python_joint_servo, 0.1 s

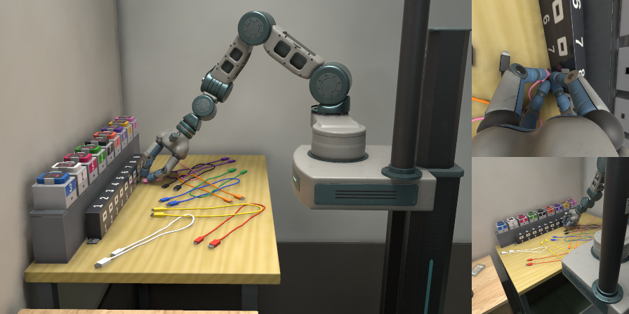R joints 89 -75 47 107 -25 -11 38, 598 -157 27, 64 26 -72, 58 -79 23, 14, tips 0 -22 157, 11 0 159, 0 11 160, -11 0 159. Torso joints 588. Base. Camera 267 1257 479, 5 -96 -27, -100 -5 0
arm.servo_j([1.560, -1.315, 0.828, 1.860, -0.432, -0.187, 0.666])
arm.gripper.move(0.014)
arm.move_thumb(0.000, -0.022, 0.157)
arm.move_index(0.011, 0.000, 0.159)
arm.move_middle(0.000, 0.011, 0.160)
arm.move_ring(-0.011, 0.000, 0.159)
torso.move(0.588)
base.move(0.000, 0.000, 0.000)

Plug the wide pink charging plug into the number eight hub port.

arm.servo_j([1.560, -1.316, 0.813, 1.865, -0.430, -0.179, 0.668])
arm.gripper.move(0.000)
arm.move_thumb(0.000, -0.003, 0.147)
arm.move_index(-0.021, 0.000, 0.137)
arm.move_middle(0.000, -0.021, 0.137)
arm.move_ring(0.019, 0.000, 0.138)
